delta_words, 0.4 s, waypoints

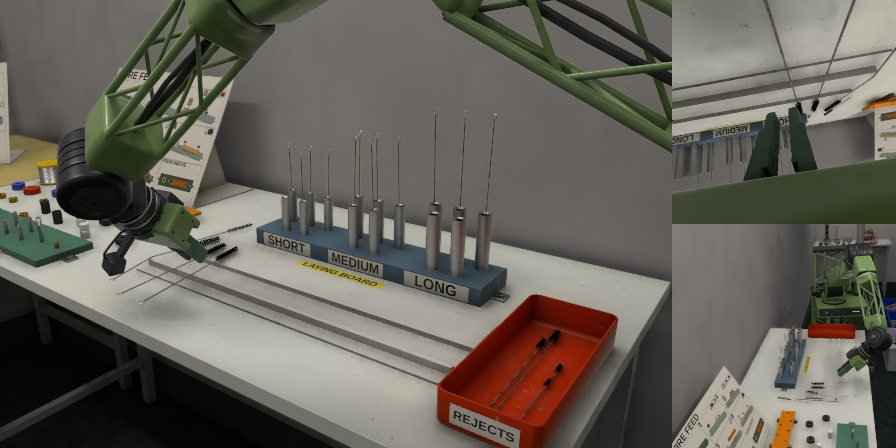R -217 374 909, 36 71 60, -87 1 50, 14. Base. Camera 1206, 0 33 94, 100 1 0

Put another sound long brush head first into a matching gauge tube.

R left 17 down 11 away 11 tipaway 1 ccw 1 B500500500
